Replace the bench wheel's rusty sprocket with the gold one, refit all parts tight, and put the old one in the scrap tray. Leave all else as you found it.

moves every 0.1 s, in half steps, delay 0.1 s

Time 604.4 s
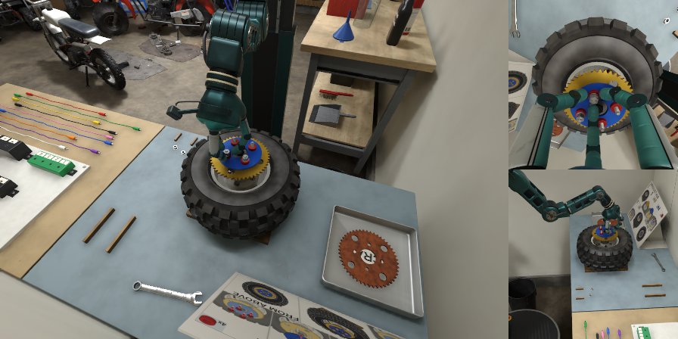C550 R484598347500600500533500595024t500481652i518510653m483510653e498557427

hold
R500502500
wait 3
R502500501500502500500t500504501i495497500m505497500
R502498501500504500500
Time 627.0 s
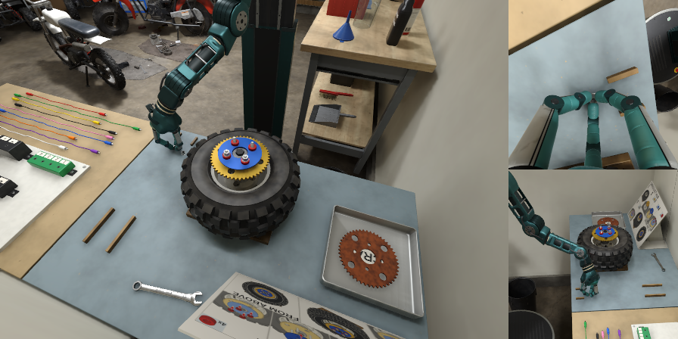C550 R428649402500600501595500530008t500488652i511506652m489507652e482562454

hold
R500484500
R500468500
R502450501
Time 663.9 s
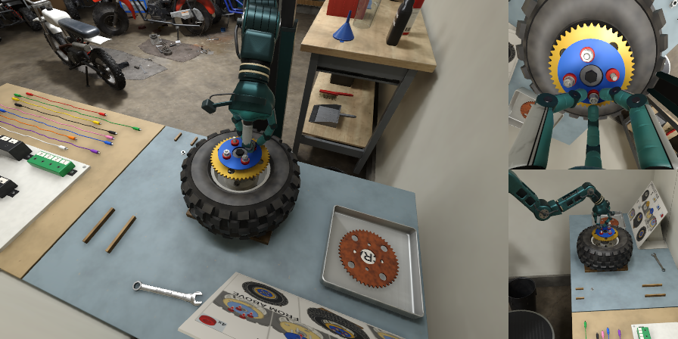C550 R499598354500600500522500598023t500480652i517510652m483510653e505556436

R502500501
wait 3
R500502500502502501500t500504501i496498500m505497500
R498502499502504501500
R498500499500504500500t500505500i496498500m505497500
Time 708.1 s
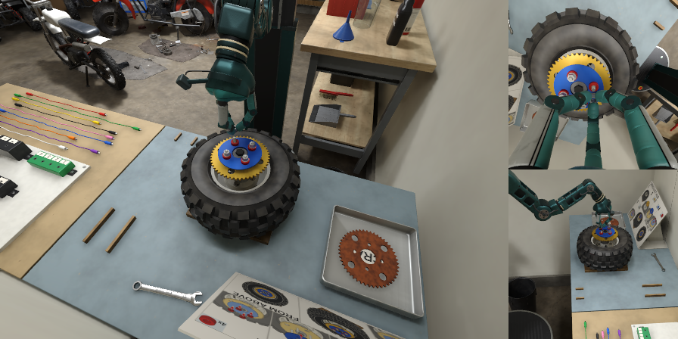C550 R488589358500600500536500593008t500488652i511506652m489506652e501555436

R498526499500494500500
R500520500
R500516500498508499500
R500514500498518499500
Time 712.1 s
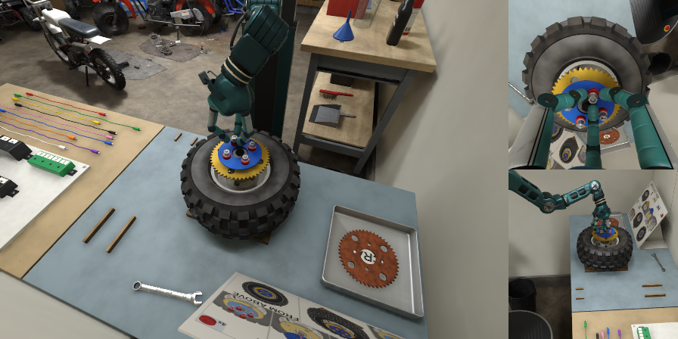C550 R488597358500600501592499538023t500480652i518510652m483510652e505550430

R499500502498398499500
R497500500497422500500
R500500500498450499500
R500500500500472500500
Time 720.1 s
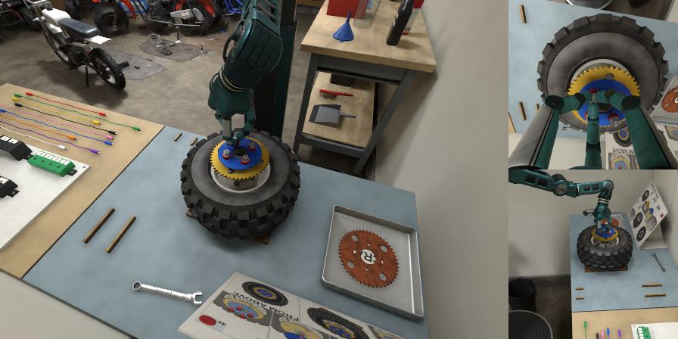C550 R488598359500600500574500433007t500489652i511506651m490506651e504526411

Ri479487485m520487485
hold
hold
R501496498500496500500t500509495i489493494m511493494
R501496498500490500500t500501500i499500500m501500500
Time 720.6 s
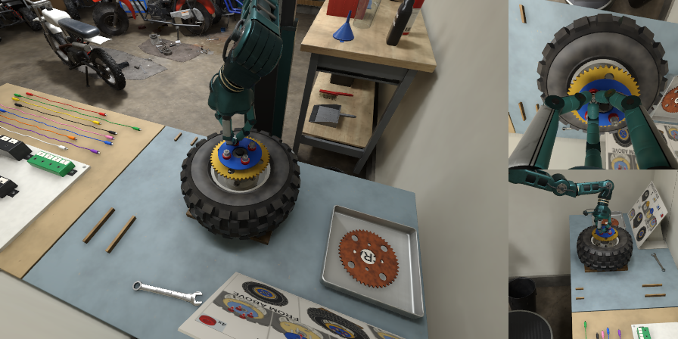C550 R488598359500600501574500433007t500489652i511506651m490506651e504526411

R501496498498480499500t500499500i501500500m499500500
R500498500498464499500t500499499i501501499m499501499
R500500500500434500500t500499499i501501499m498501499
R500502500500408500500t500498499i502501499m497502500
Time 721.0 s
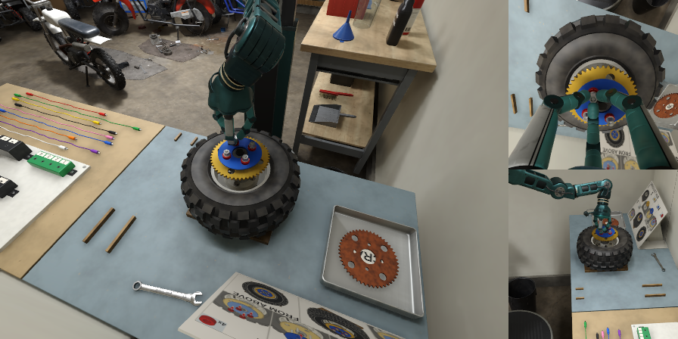C550 R488597358501600500584500446012t500486653i513507652m489507651e505532414

R502502501500396500500t500495500i504502500m496502501
R500502503500394500500t500495500i505503500m496502501
R499500502500394500500i503502501
R497500503500394500500t500499500m498501501
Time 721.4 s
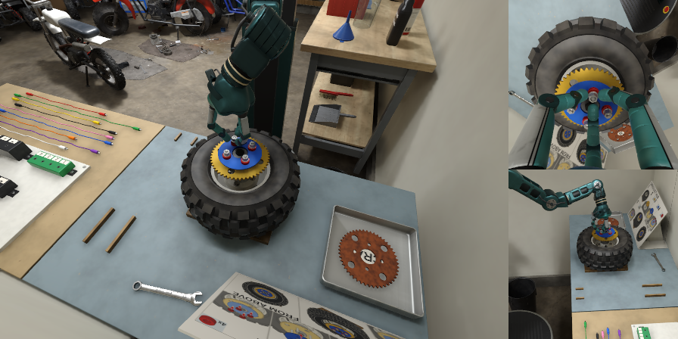C550 R488597358501600501598499519020t500481652i516509652m485509652e506547427

R497502503498394499500
R499502502498398499500
R498500499497422500500
R500500500497450500500
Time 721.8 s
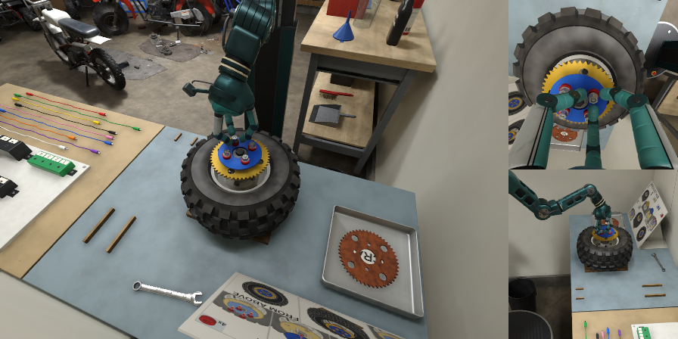C550 R488597358500600501555499583024t500480652i518510652m483510652e503555437

R500500500500472500500
R499500502501486498500
hold
hold
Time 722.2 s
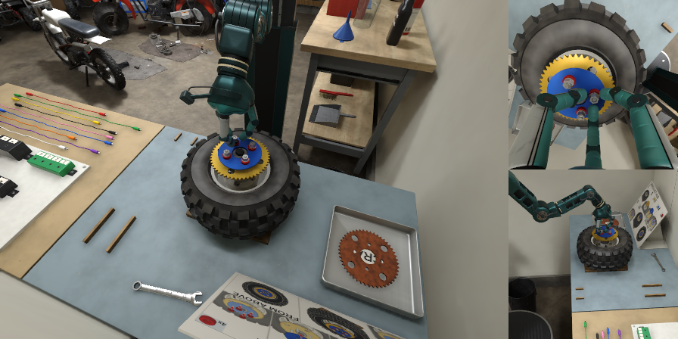C550 R488597358500600500531500595024t500480652i518510652m483510652e501556438

R500500500500500500500
hold
Rt500502500i498499500m502499500
R502502501500502500500t500504500i496498500m504497500
R502502501500504500500t500504500i496498500
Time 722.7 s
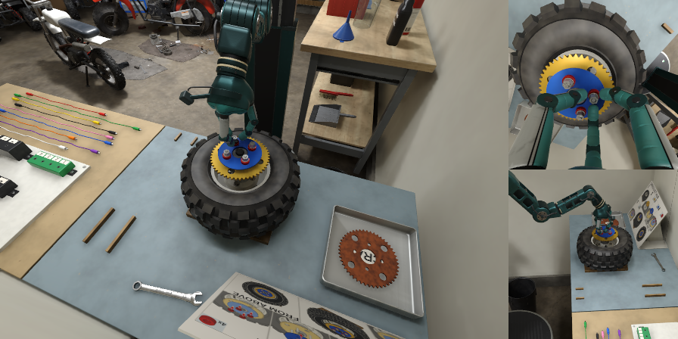C550 R488597358500600500531500595022t500481652i517510652m484509653e501556438

R500502500500504500500t500504500i496498500m505497500
R500500500500504500500t500504500i496497500m505497500
R500500500500506500500t500504500i496497500m505497500
R500500500500506500500t500504500i499500499m500500499
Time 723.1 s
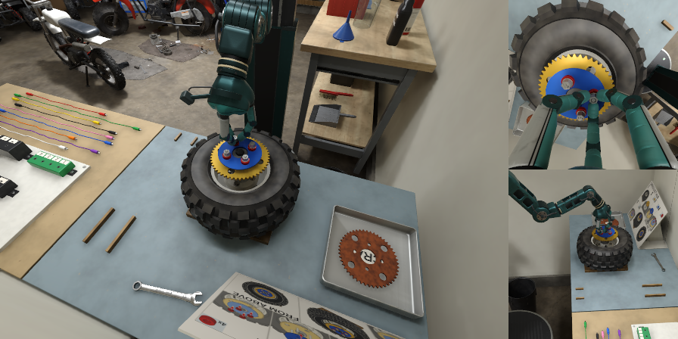C550 R488597358500600500534500594012t500486652i513507653m488507653e501556438

R500500500500512500500t500503498i494497497m507496496
R500500500500526500500t500510494i485491491m516491490
R500500500502558501500t500516490i477487485m524486484
R500500500502592501500t500518490i477487484m525486483
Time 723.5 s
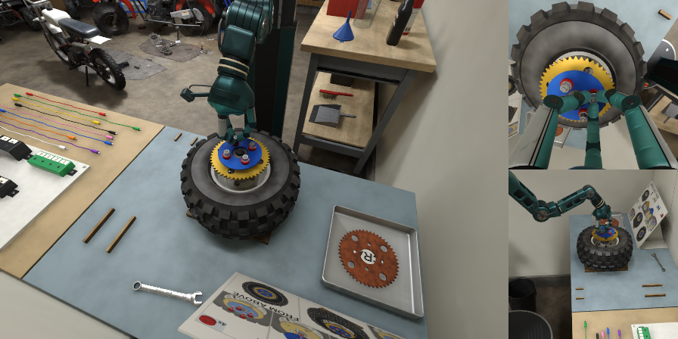C550 R488598359501600500550499587008t500488652i511506652m489506652e502556438

R500498500500606500500
R500498500499608502500
R500498500500610503500
R501498498502610501500
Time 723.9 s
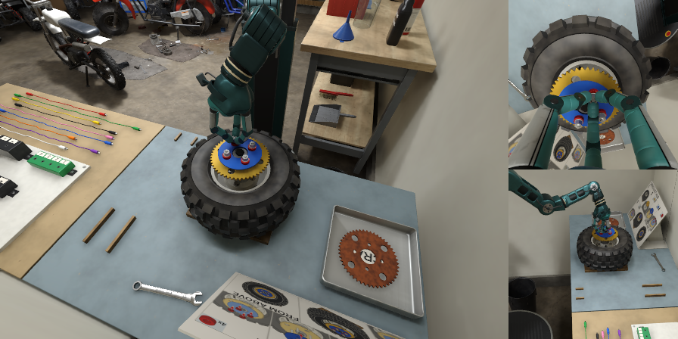C550 R488598358500600500597500525007t500488651i511506652m490506652e505550430

R501498498500608500500
R500498500500604500500
R500498500500580500500
R500498500502550501500
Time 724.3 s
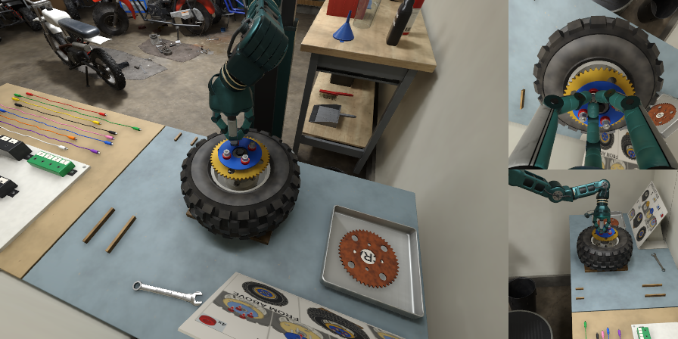C550 R488598358500600500586500449007t500488651i511506652m490506652e505535416

R500496500500528500500t500514492i481489487m520488486
R500496500500514500500t500511494i485491490m516490489
hold
hold
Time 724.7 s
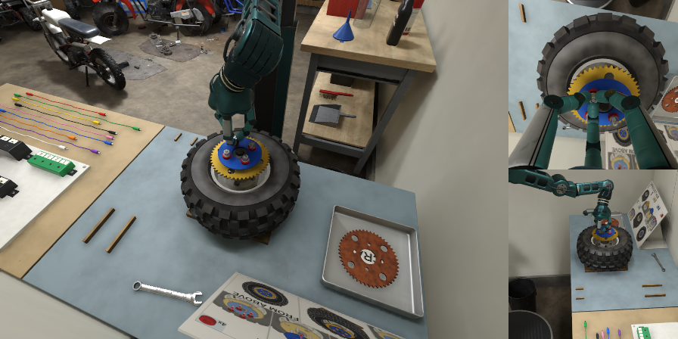C550 R488598358499600500574501433008t500488652i511506652m490506652e504527411

Rt500512494
hold
Rt500509495i488493493m513492492
R500498500500496500500t500503499i496498498m504497498
R500498500500492500500t500499500i501500500m499500500
R500500500498480499500t500499500m499501500
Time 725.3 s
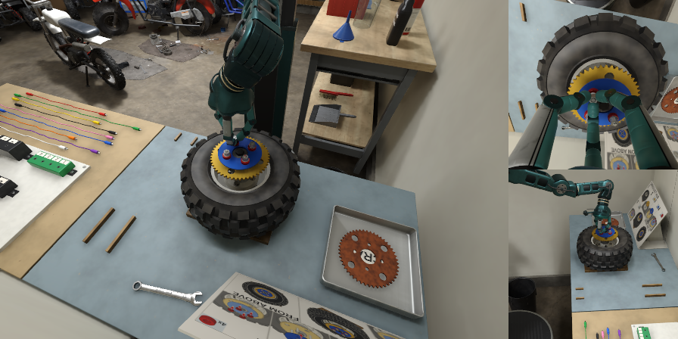C550 R488597358500600500576501435009t500487652i512507652m490506653e504526411

R500500500500464500500t500498500i501501500m499501500
R502500501500434500500t500498499i502501499m498501499
R502502501500408500500t500495500i504502500m495503500
R500502503500396500500t500495500i504502500m495503500
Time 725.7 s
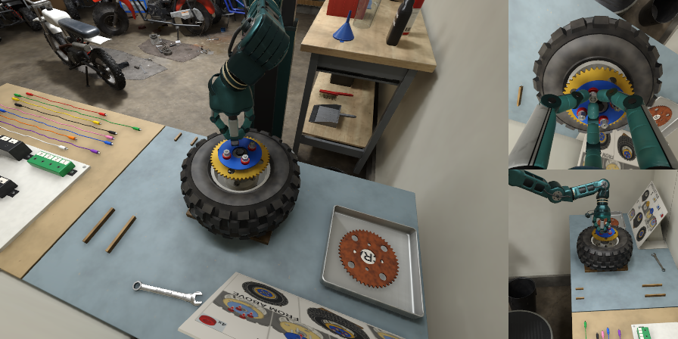C550 R488597358500600500595500468014t500484652i514508652m488507652e505536417

R499500502500392500500
R499500502500394500500t500499500m498501500
R499502502500394500500
R499502502500394500500
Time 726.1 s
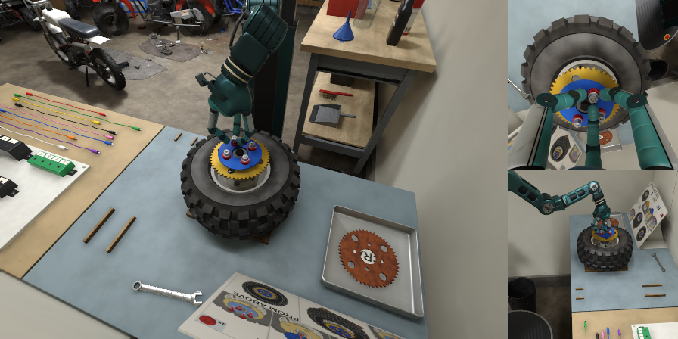C550 R488597358500600501588499547023t500480652i517510652m483510652e506550430

R499500502498398499500
R499500502498422499500
R500500500498450499500
R500500500500472500500
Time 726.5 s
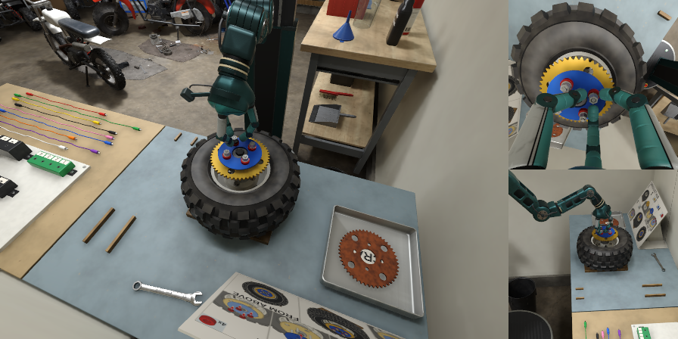C550 R488597358500600500540500591023t500480652i517510652m483510652e502556438

R500500500500486500500
hold
hold
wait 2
R499502502
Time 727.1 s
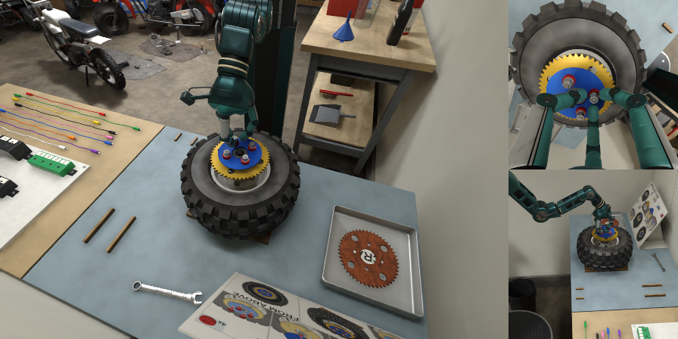C550 R488597358500600500531500595023t500480652i517510652m483510652e501556439

R499504502
hold
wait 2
Rt500504500i496498500m504497500
R500498500500504500500
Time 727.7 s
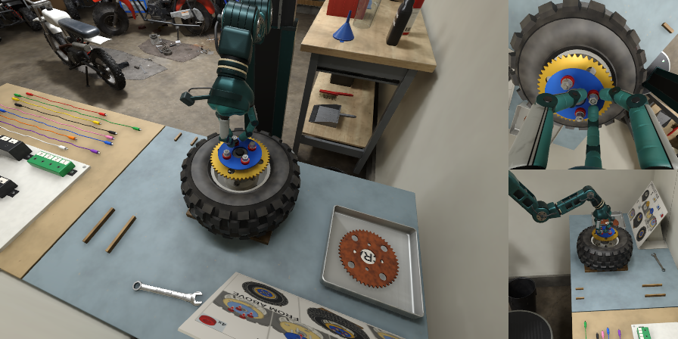C550 R488598359500600500531500595023t500480652i517510652m483510652e501556439

Rt500504500i496498500m505497500
R500500500500504500500t500504501i496497500m505497500
R500500500500506500500t500504501i496498500m505497500
R500500500500506500500t500505500i496497500m500500499
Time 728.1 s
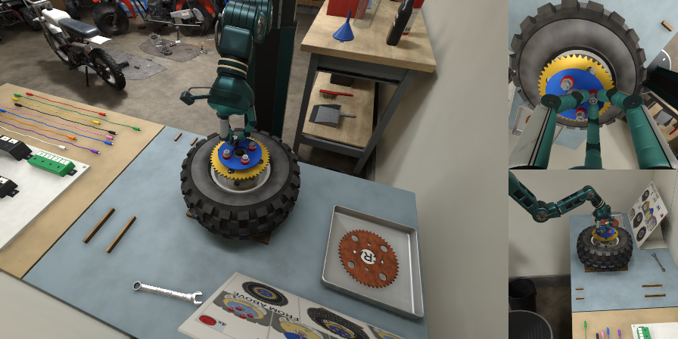C550 R488598359500600500534500594013t500485652i513507653m487507653e501556439

R500500500500512500500t500504498i495497497m507496496
R500502500500526500500t500511493i485492490m516491490
R500502500500558500500t500513492i483490488m519489488
R500500500502590501500i484491490
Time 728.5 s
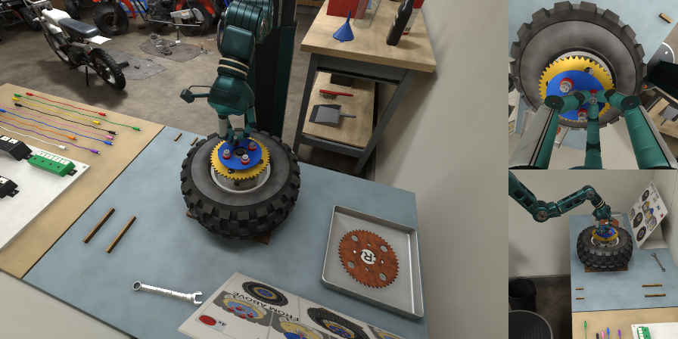C550 R488598359500600500545500590009t500487652i511506652m489506652e502556438

R501498498502606501500t500513493i484491489m519489488
R501498498500610500500t500515492i481490488m521488487
R500498500499610502500t500517491i479488486m522487485
R500498500500608503500t500518490i478488485m523487484
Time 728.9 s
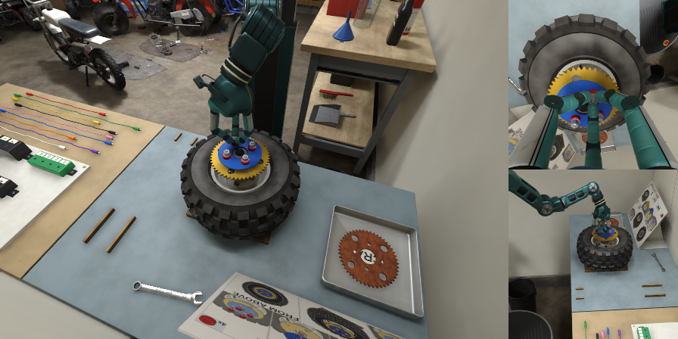C550 R488598359501600500594499535008t500488652i510506652m490506652e505550430

R501498498502608501500
R500498500500604500500t500517490
R500498500500580500500
R500498500500550500500
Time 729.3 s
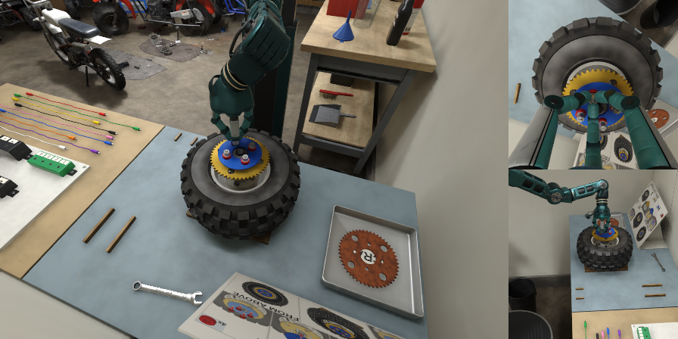C550 R488598359500600500589500455007t500488652i510506652m490506652e505535417

R500498500500528500500t500515491i481489487m520488486
R500498500501514498500t500512494i485491491m516490490
R500498500501506498500
hold
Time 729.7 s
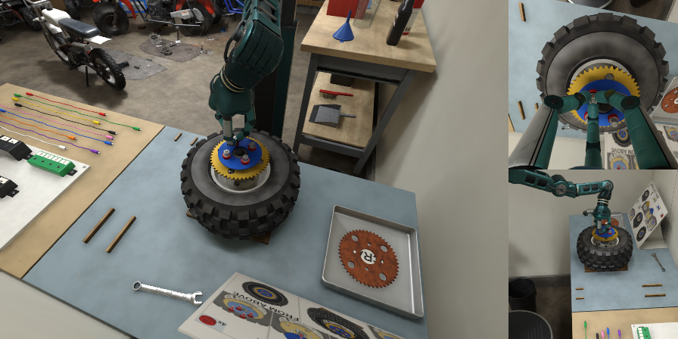C550 R488598359500600500575500433008t500488652i510506652m490506652e504526411

Ri484491490
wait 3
R500498500
R500496500
hold
hold
R500498500500496500500t500506497i492495496m509495496
R500498500500490500500t500501500i499500500m501500500
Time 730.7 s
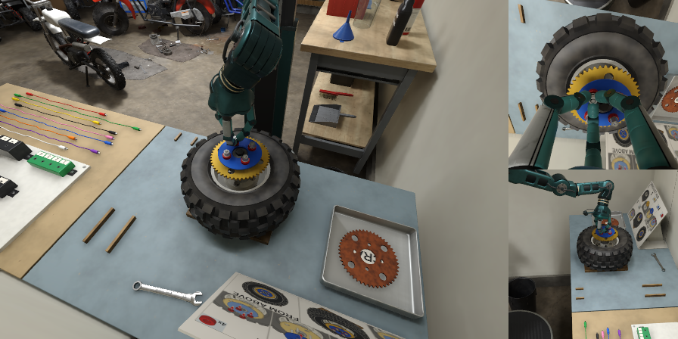C550 R488598358500600500574500433008t500487652i510506652m490506652e504526411

R500498500500480500500t500499500i501500500m499500500
R500500500500464500500t500498499i501501499m499501499
R501500498500434500500t500498499i501501499m498501499
R500500500498408499500t500497500i502501500m498501500
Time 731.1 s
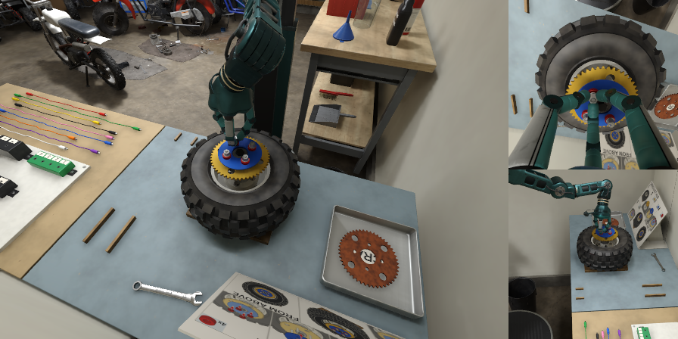C550 R488598358500600500584500446012t500485652i512507653m488507653e505531414

R500500503498396499500t500495500i505503500m495503500
R500500503499392502500
R499500502499392502500t500498500
R499502502500394500500
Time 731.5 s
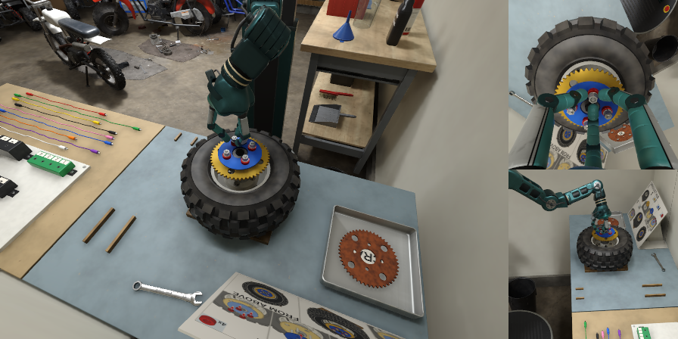C550 R488597358500600500598500519021t500480652i516509652m484509652e506547427

R499502502500394500500
R500500500500398500500
R497500500498424499500
R499500502498450499500
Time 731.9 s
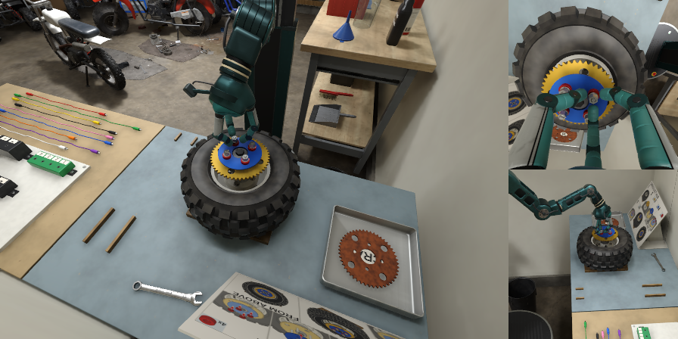C550 R488598358500600501555499584023t500480652i518510652m483510652e503555437

R500500500500472500500
R500500500500486500500
hold
hold
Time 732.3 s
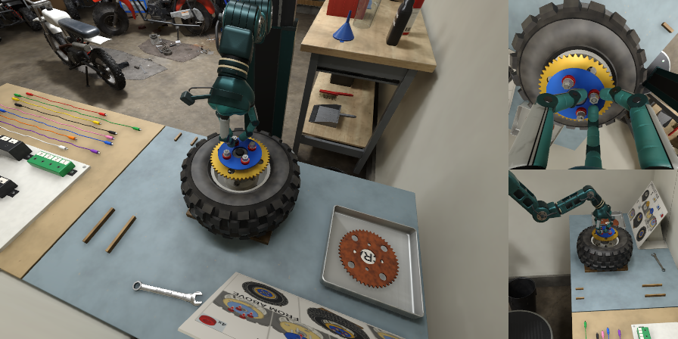C550 R488597358500600500531500595023t500480652i518510652m483510652e501556438

hold
hold
hold
R500502500
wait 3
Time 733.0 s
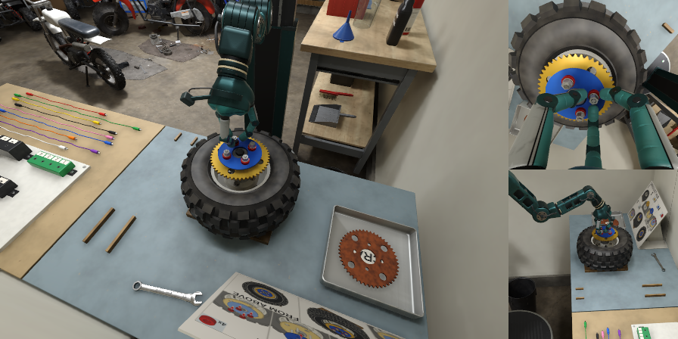C550 R488598358500600500531500595023t500480652i518510652m483510652e501556439

R499500502500502500500t500504500i496498500m504498500
R499500502500504500500
R500500500500504500500t500504500i496498500
R500500500500504500500t500504500i496498500m504498500
R500498500500504500500t500504500i496498500m504498500
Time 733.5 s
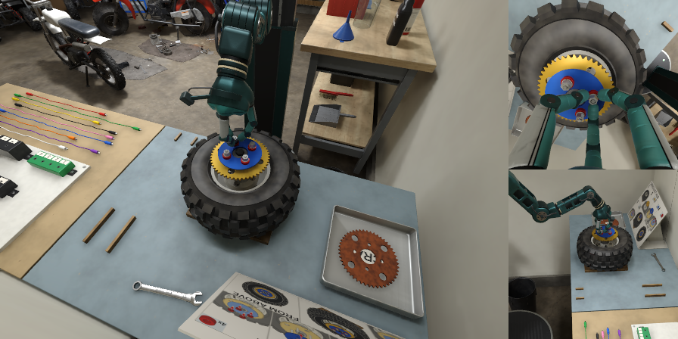C550 R488598359500600500533500594016t500484652i514508652m486508652e501556439

R500498500500506500500t500504500i496498500m500500501
R500500500500512500500t500499500i498499500m499500500
R500500500500526500500t500507497i491495495m510494495
R502500501500560500500t500513493i484491490m518489489
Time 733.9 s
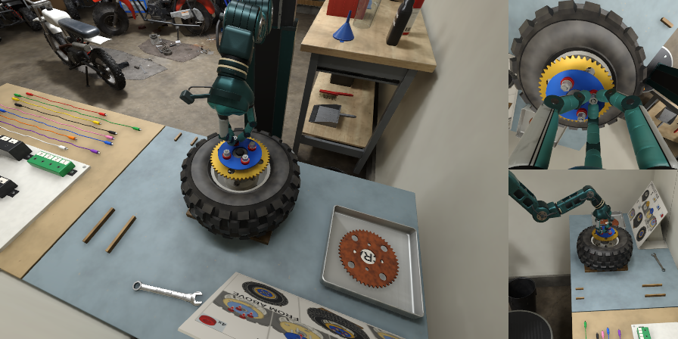C550 R488598358500600500539500592012t500486653i512507653m486508653e501556438

R503500500500592500500t500512494i486492491m517490490
R501500498502606501500t500513493i485491490m517490489
R501500498502608501500t500514492i483490488m519489487
R501498498500608500500t500516491i481489487m521488486
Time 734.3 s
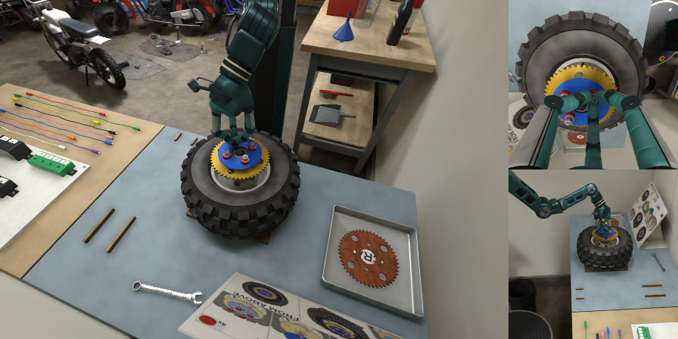C550 R488598359501600500585499553008t500488652i510506652m489506652e505552433

R501498498500608500500t500518490i479488485m523487484
R501498498502610501500
R500498497502604501500m522487484
R498498499500580500500
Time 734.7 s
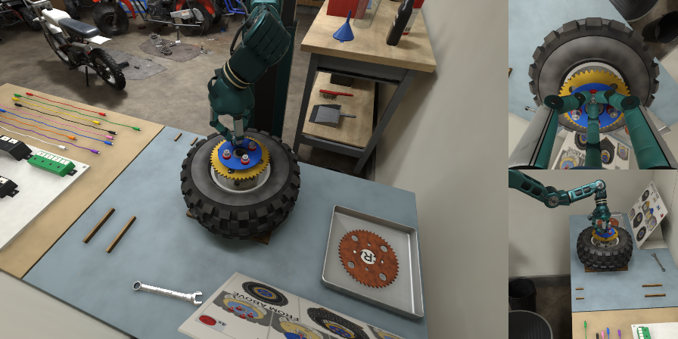C550 R488598359500600500596500473007t500488652i510506651m490506652e506540420

R500496500500552500500
R500496500501528498500
R500498500501514498500t500515491i482489487m519488487
Rt500512494i485491491m515491491
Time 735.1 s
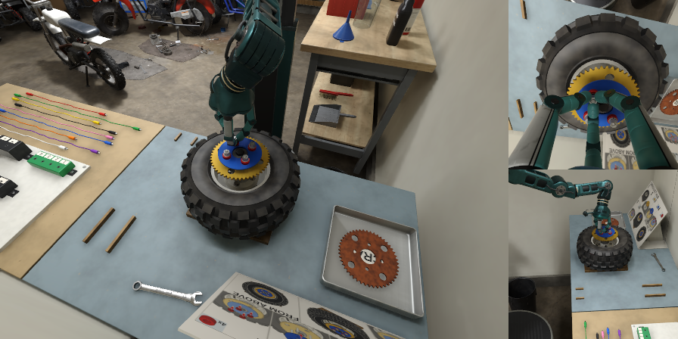C550 R488598359499600500576500435007t500488652i510506651m490506652e504528412

hold
Rm515490490
Rm516490490
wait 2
R500498500
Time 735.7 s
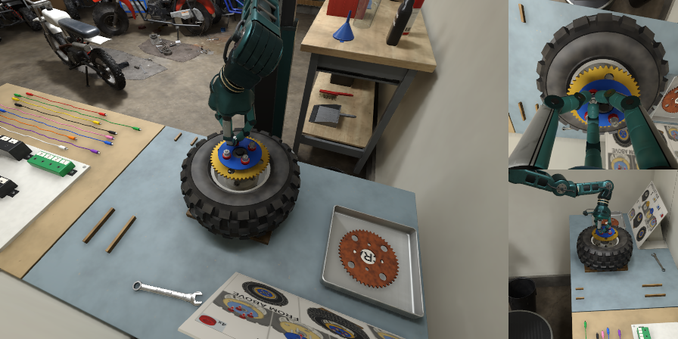C550 R488598359500600500574500433008t500488652i510506652m489506652e504526411

hold
R498496499
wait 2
R500498500500498500500t500506497i492495496m508495496
R500498500500492500500t500500499i499500500m500500501
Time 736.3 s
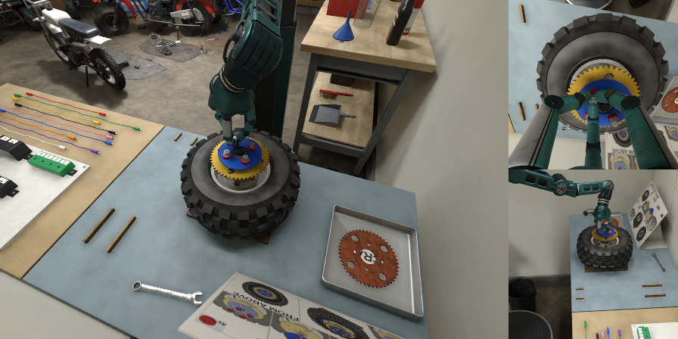C550 R488598358500600500575500433008t500488652i511506652m489506652e504526411

R500498500498478499500t500499500i501500500m499500500
R500500500498464499500t500499500i501501499m499501499
R500500500500436500500t500498500i501501499m498501499
R500502500500408500500t500497500i502501500m497501500
